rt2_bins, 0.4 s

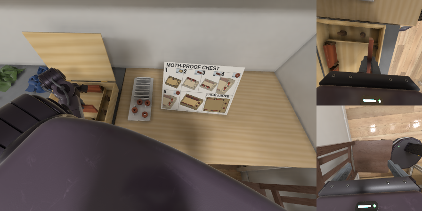R 30 -609 913, 0 0 -100, -42 91 0, 110. L 220 534 973, 1 -1 -100, -91 -42 0, 11. Base. Head 27 61. Camera 110 30 1568, 43 22 -87, 46 -89 0

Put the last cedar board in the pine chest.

0 128 128 128 128 128 128 0 96 155 111 128 128 128 255 128 128 128 128 128
